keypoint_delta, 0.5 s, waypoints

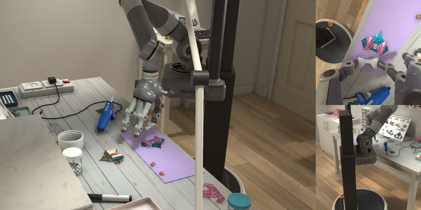R -11 662 1374, -1 100 -2, -60 -2 -80, 52, tips 0 -39 175, 30 101 173, 0 36 178, -30 101 173. Base. Camera 1478, 2 39 92, 100 -4 0

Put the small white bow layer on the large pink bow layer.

R519487459501500479496501525t500504499i500500500m500493499r500500500
